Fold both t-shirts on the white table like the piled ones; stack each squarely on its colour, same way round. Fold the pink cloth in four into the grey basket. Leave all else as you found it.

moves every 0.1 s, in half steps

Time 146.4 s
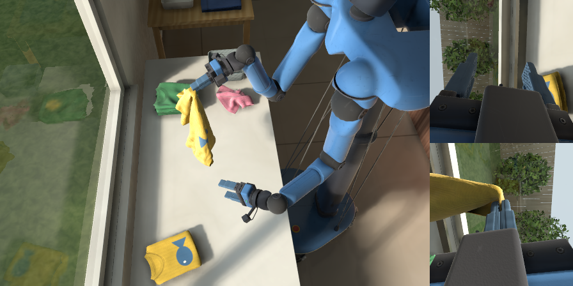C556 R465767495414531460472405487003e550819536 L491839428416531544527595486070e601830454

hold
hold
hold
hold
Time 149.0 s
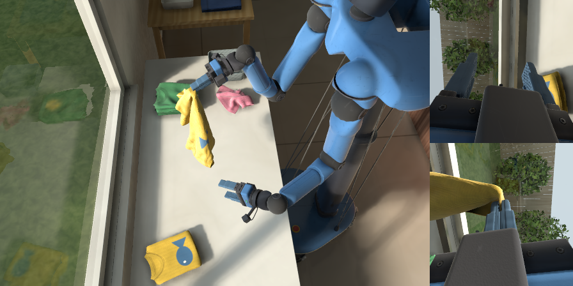C556 R465767495414531460472405487003e550819536 L491839428416531544527595486070e601830454

R504504511499504498500 L501502497498498497500
R507510524500508496500 L502504492499496494497
R509512532500512496500 L503506489498494492500
R512514537501514495500 L503508489498492489500
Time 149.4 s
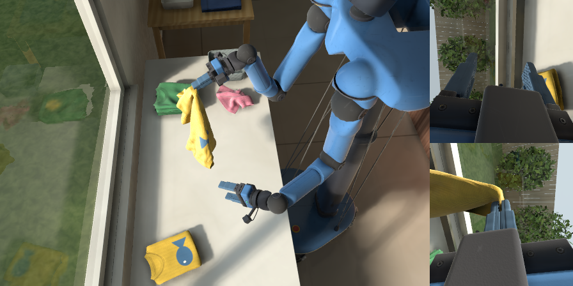C556 R466769499413533464469406489003e552820537 L491840426416534542531594486070e601830454

R512518540500514493500 L502510487497492488500
R512520544500516493500 L503510485497492488497
R512522548500518493500 L502512483496490486500
R512524548499518491500 L502514483496490486500
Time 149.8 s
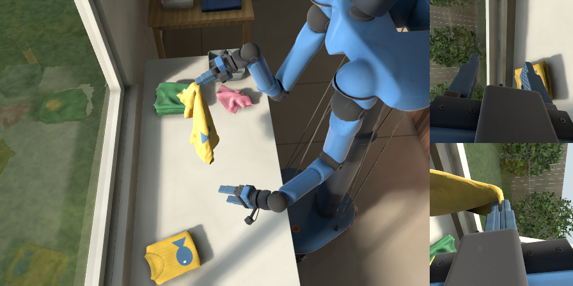C556 R469773509411538475463407492003e555822540 L492843423417543535541590486064e600830454

R514526552501518490500 L503514482496490486500
R514528555501520490500 L504514479495490484496
R515530556501520490500 L503514477495490484500
R514532559501520490500 L505514476495488484500
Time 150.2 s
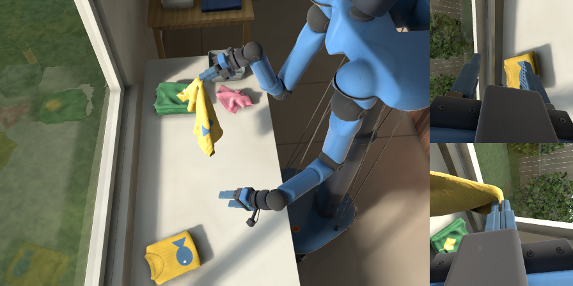C556 R472780521411545488455411497003e559824543 L492846419420554528552584487060e599830453

R514532559498522489500 L505514476497488483500
R514534559495524487500 L505516476496490481496
R512534560495524487500 L506518475496490481500
R512536560495524487500 L506518475496490481500
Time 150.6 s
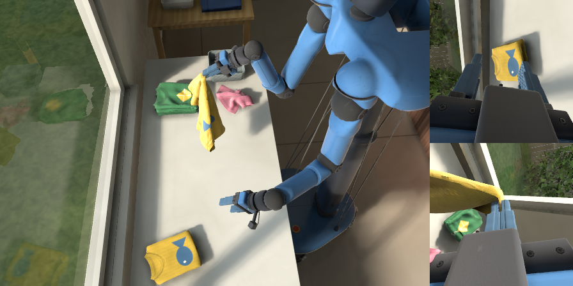C556 R475787534415552502448415508003e562826547 L494850413426565520564576490056e597830451

R511534558496522489500 L506516475497490483500
R510534557496522489500 L509516476497490483496
R511534554496522489500 L509516476497490483500
R512534551496520489500 L507514477498492485500
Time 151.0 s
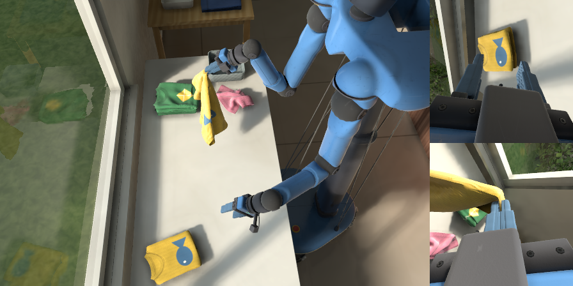C556 R477795547421560513443420520003e565827550 L495853408434574513574567494052e594831449

R510532548495518491500 L508514479498492485500
R507528543495516491500 L507514480497492488500
R506524538498514492500 L506512483498494489500
R505520532498512492500 L505508485498494489497
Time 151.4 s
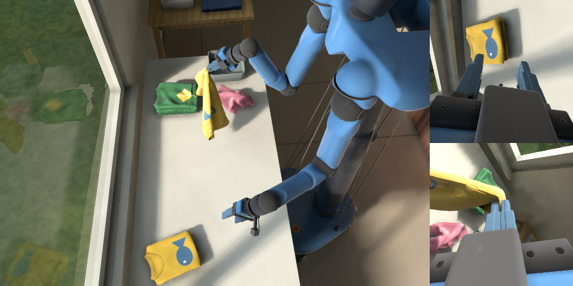C556 R478801556427565521441425529003e567828553 L497856404441580509580560497052e592830447

R504512519 L504504491
R503504505
hold
hold
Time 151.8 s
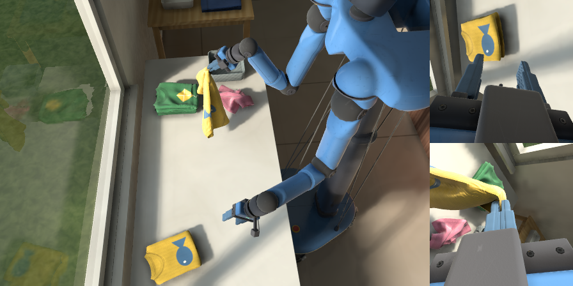C556 R479803559429567522440426531003e568828553 L497857403443582507582557498052e591830446

R500498500
L500500500
hold
hold
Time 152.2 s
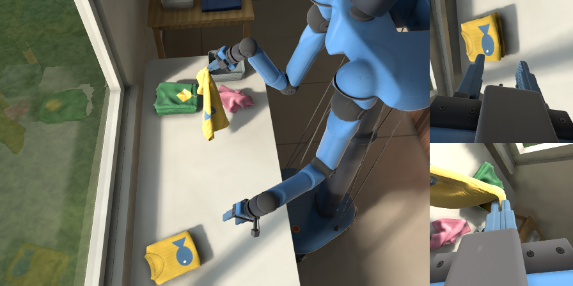C556 R479803559429567522440426531003e568828553 L497857402443582507582557498049e591830446

hold
hold
hold
hold
